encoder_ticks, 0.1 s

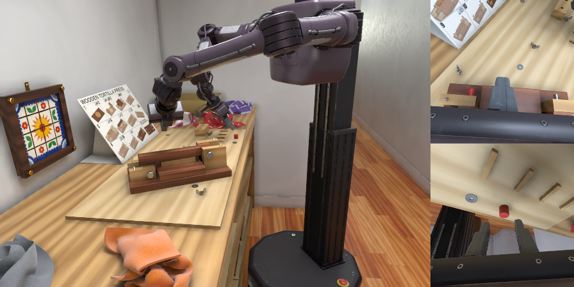R joints 95 55 -129 116 -75 16 -37, 243 -268 897, -55 1 -84, 3 -100 -2, 38. L joints 89 24 -106 70 -38 33 57, 593 -28 1000, -2 -70 -71, -100 3 0, 0. Torso joints 797. Base. Camera 765 993 1279, -31 -89 -32, -94 34 -4
3129,2675,579,3365,1198,2227,1633,38,3058,2323,845,2847,1619,2427,2700,0,797,0,0,2048

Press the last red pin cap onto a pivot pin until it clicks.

3116,2670,577,3360,1194,2235,1651,38,3057,2323,845,2846,1620,2427,2700,0,798,0,0,2048
